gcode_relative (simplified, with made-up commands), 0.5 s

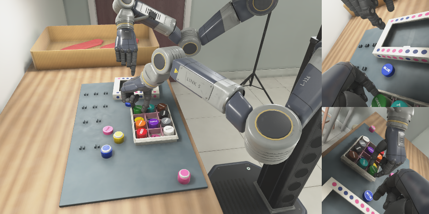R 547 -171 109, 0 7 -100, 1 100 7, 24, tips 15 20 124, 15 74 125, 6 43 74, -10 40 66, -21 39 59. L 542 -16 50, 2 -2 -100, -71 71 -3, 16, tips 15 -25 124, 15 -68 126, 7 -44 74, -10 -41 66, -21 -39 60. Base. Camera 591 648 513, -15 -80 -57, -99 17 3

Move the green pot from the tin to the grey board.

T2 G91 G1 X3.5 Y0.0 Z24.2 A0.0 B0.0 C0.0 S0.0
T2 M100 (thumb) 0.9 -10.1 -1.1
T2 M100 (index) 0.9 8.1 -1.7
T2 M100 (middle) 0.1 0.0 -5.3
T2 M100 (ring) 0.1 0.1 -4.9
T2 M100 (little) 0.2 -0.1 -5.4
